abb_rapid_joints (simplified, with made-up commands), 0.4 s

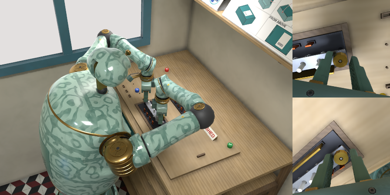R joints 119 4 -103 103 -105 90 -83, 416 50 67, -1 0 -100, -45 -89 0, 31. L joints 112 58 -97 130 125 -104 80, 418 223 67, 0 0 -100, 43 90 -1, 31. Torso joints 197. Base. Camera -89 -834 1080, 33 68 -65, 91 -41 2
T_ROB_R: MoveAbsJ [118.8,3.7,-102.7,102.9,-105.1,90.0,-83.4], v10, fine, tool0;
T_ROB_R: g_MoveTo 31.2;
T_ROB_L: MoveAbsJ [111.6,57.5,-97.0,130.5,124.8,-104.5,80.3], v10, fine, tool0;
T_ROB_L: g_MoveTo 31.2;
Set_torso [196.7];
Set_base [0.0,0.0,0.0];

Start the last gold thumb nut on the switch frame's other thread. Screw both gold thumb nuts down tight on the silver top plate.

T_ROB_R: MoveAbsJ [121.0,3.0,-104.6,102.6,-102.0,87.5,-127.7], v30, fine, tool0;
T_ROB_L: MoveAbsJ [117.2,57.0,-103.4,130.7,123.7,-99.9,122.9], v80, fine, tool0;
